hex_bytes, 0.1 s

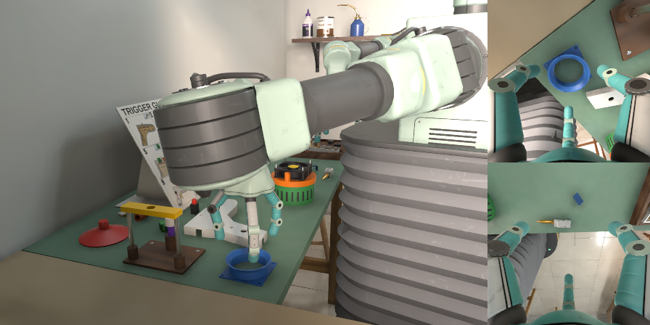R 275 255 1208, 0 100 1, 80 0 60, 131, tips 0 -73 146, 63 37 147, -64 36 147. L 1 320 644, 0 100 1, -92 0 39, 97, tips 0 57 146, 49 -28 147, -49 -28 147. Base. Camera 385, -1 27 96, 100 3 0

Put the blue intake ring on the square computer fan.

8008008008008008001478008008008008008008008008008078028418008008005768007DA8017DA81180182A81D800800800800
